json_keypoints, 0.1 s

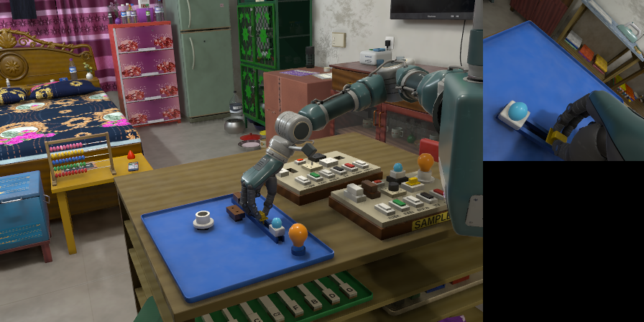R 487 -203 44, 0 0 -100, 73 68 0, 8, tips 15 37 124, 24 58 125, 7 61 126, -10 40 64, -21 39 58. Base. Camera 190 749 528, 32 -89 -33, -95 -32 -6
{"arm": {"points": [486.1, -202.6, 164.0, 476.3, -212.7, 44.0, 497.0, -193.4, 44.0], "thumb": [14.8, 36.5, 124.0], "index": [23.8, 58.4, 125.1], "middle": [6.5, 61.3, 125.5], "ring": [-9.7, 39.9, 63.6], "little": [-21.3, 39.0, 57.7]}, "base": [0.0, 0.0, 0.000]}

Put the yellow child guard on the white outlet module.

{"arm": {"points": [481.2, -218.5, 187.4, 473.6, -224.9, 67.4, 489.6, -212.9, 67.4], "thumb": [16.9, 49.7, 119.5], "index": [22.6, 52.9, 123.5], "middle": [5.5, 53.3, 122.5], "ring": [-9.7, 39.9, 60.6], "little": [-20.3, 40.0, 54.7]}}
